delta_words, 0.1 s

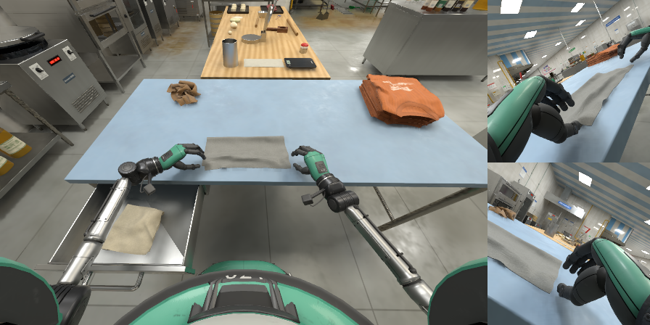R 202 497 392, -30 68 67, -11 -72 69, 26, tips 15 26 124, 21 67 126, 4 67 126, -13 68 122, -28 70 109. L -170 496 384, 63 72 30, -51 68 -53, 26, tips 15 -26 124, 21 -67 125, 4 -67 125, -13 -68 122, -27 -70 109. Base. Head 0 48. Camera 1334, 0 80 61, 100 0 0

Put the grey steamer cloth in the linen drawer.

R right 0 open 1t500499500i500500500m500500500r500499500l500500500 L right 1 up 1 away 1 tipaway 0 open 1t500500500i500500500m500500500r500500500l500500500 B500500500
